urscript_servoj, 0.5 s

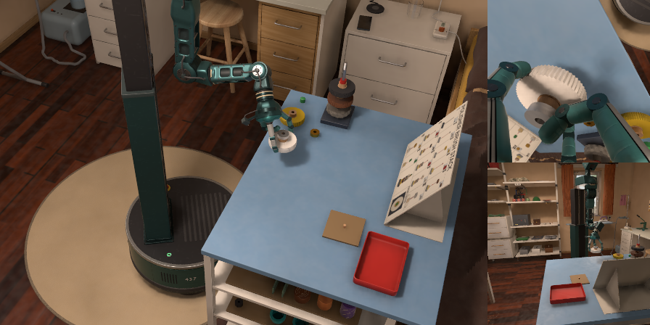R joints 22 -10 114 -44 -79 -99, 342 -197 108, 23 -17 -96, 16 98 -14, 81, tips 0 -62 155, -18 -11 99, -55 32 155. Torso joints 763. Base. Camera 2 -1736 1545, 10 70 -70, 99 -14 1
servoj([0.3786, -0.1754, 1.9885, -0.7642, -1.3871, -1.7318])
rq_move(115)
set_thumb([0.000, -0.062, 0.155])
set_index([-0.018, -0.011, 0.099])
set_middle([-0.055, 0.032, 0.155])
set_torso([0.763])
set_base([0.000, 0.000, 0.0000])

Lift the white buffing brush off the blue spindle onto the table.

servoj([0.4755, -0.1876, 1.6718, -0.8439, -1.1445, -1.4920])
rq_move(140)
set_thumb([0.000, -0.053, 0.155])
set_middle([-0.043, 0.025, 0.155])
set_base([0.000, 0.000, -0.0003])
